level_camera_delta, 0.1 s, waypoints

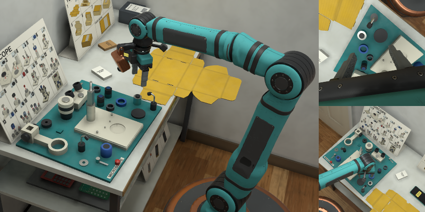R 19 990 1413, 0 100 0, 43 0 -90, 76. Camera 1158, 6 62 78, 100 -10 0

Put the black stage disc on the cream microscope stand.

R509557467500464501500
